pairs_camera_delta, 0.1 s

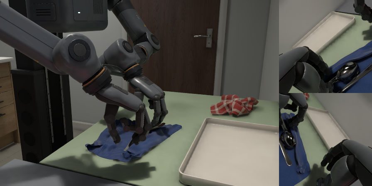R -30 101 610, 0 97 26, 99 -4 13, 27, tips 17 25 123, 25 68 124, 6 68 124, -13 41 67. L 28 82 790, 0 97 26, -89 -11 43, 17, tips 17 -31 123, 25 -63 124, 6 -64 124, -13 -41 66. Base. Camera 333, 0 -97 -26

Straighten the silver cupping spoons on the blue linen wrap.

R: position x=+0 y=+0 z=+0 grip=-1 thumb thumb_x=+0 thumb_y=-1 thumb_z=+0 index index_x=+0 index_y=+0 index_z=+0 middle middle_x=+0 middle_y=+0 middle_z=+0 ring ring_x=+0 ring_y=+0 ring_z=+0 | L: position x=-2 y=+3 z=+0 rotation rx=+0.0 ry=-0.8 rz=-0.3 grip=-5 thumb thumb_x=+1 thumb_y=-5 thumb_z=-1 index index_x=+0 index_y=+3 index_z=-1 middle middle_x=+0 middle_y=+3 middle_z=+0 ring ring_x=+0 ring_y=+1 ring_z=-1 | base forward=+0 left=+0 turn_left=+0.0
